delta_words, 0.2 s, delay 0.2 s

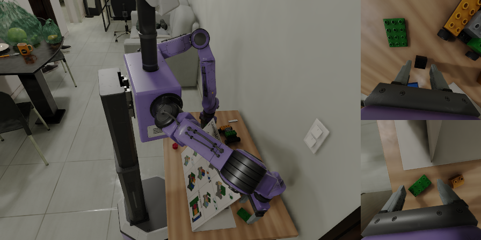R 315 886 424, -24 97 -4, -14 0 99, 80. L 186 888 926, 0 100 0, 64 0 -77, 48. Base. Camera 934, 2 66 75, 100 -3 0

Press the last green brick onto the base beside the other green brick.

R right 1 away 1 tipnear 1 cw 45 tipright 4 L right 0 B500500500
